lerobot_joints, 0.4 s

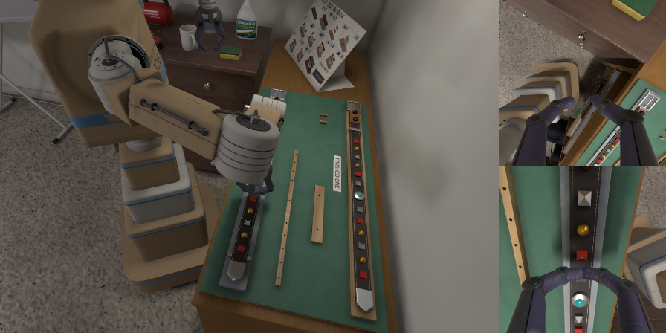R joints 96 56 -117 122 -69 -10 2, 298 -347 47, 0 0 -100, -87 49 0, 0, tips 0 -6 129, 0 4 130. L joints 128 35 -114 130 -69 22 3, 308 235 213, 0 0 -100, 100 1 0, 25, tips 0 21 146, 0 -20 147. Torso joints 513. Base. Camera 102 -813 757, 23 61 -76, 95 -31 4
{"right_j1.pos": 96.1, "right_j2.pos": 56.4, "right_j3.pos": -117.2, "right_j4.pos": 121.9, "right_j5.pos": -68.8, "right_j6.pos": -9.8, "right_j7.pos": 2.5, "right_grip.pos": 0, "right_thumb_x.pos": 0.0, "right_thumb_y.pos": -5.6, "right_thumb_z.pos": 128.8, "right_index_x.pos": 0.0, "right_index_y.pos": 4.1, "right_index_z.pos": 129.9, "left_j1.pos": 128.1, "left_j2.pos": 34.5, "left_j3.pos": -114.4, "left_j4.pos": 129.6, "left_j5.pos": -69.2, "left_j6.pos": 21.6, "left_j7.pos": 2.9, "left_grip.pos": 20, "left_thumb_x.pos": 0.0, "left_thumb_y.pos": 21.2, "left_thumb_z.pos": 146.3, "left_index_x.pos": 0.0, "left_index_y.pos": -20.5, "left_index_z.pos": 146.7, "t1.pos": 512.8, "forward.pos": 0.0, "left.pos": 0.0, "turn_left.pos": 0.0}

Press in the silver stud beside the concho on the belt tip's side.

{"right_j1.pos": 93.0, "right_j2.pos": 51.0, "right_j3.pos": -116.5, "right_j4.pos": 118.3, "right_j5.pos": -67.1, "right_j6.pos": -10.7, "right_j7.pos": 4.3, "right_grip.pos": 0, "right_thumb_x.pos": 0.0, "right_thumb_y.pos": -2.9, "right_thumb_z.pos": 125.6, "right_index_x.pos": 0.0, "right_index_y.pos": -4.1, "right_index_z.pos": 123.8, "left_j1.pos": 128.1, "left_j2.pos": 34.6, "left_j3.pos": -114.4, "left_j4.pos": 129.7, "left_j5.pos": -69.1, "left_j6.pos": 21.6, "left_j7.pos": 3.0, "left_grip.pos": 20, "left_thumb_x.pos": 0.0, "left_thumb_y.pos": 21.3, "left_thumb_z.pos": 146.3, "left_index_x.pos": 0.0, "left_index_y.pos": -20.4, "left_index_z.pos": 147.0, "t1.pos": 512.8, "forward.pos": 0.0, "left.pos": 0.0, "turn_left.pos": 0.0}
